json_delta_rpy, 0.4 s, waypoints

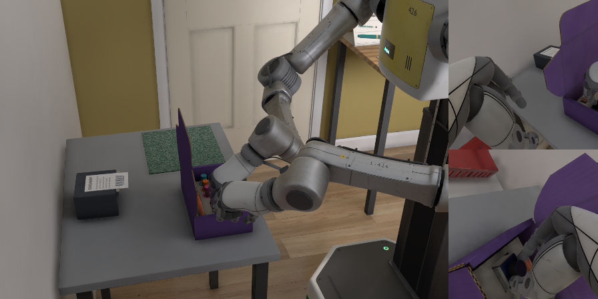R 637 127 61, 16 -26 -95, 93 37 5, 13, tips 15 30 134, 17 68 136, 7 49 67, -11 46 60. L 652 327 185, 3 -42 -91, -89 40 -21, 23, tips 14 -23 134, 16 -78 136, 7 -47 80, -11 -43 72. Base. Camera 870 1214 898, -18 -84 -52, -98 22 0

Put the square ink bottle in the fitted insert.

{"right": {"position": {"x": -0.2, "y": -0.1, "z": -0.5}, "rotation": {"roll": 0.0, "pitch": 0.1, "yaw": 0.0}, "grip": 0.19, "thumb": {"thumb_x": -0.5, "thumb_y": -3.5, "thumb_z": 0.0}, "index": {"index_x": -1.0, "index_y": 7.4, "index_z": -0.3}, "middle": {"middle_x": 0.0, "middle_y": -2.2, "middle_z": 8.0}, "ring": {"ring_x": 0.0, "ring_y": -1.1, "ring_z": 6.3}}, "left": {"position": {"x": 0.1, "y": 0.1, "z": -0.1}, "thumb": {"thumb_x": -0.4, "thumb_y": -0.3, "thumb_z": -0.1}, "index": {"index_x": 0.5, "index_y": 0.4, "index_z": 0.2}, "middle": {"middle_x": -0.8, "middle_y": -0.1, "middle_z": -0.3}, "ring": {"ring_x": 0.0, "ring_y": 0.0, "ring_z": -0.6}}, "base": {"forward": -0.1, "left": 0.1, "turn_left": 0.0}}
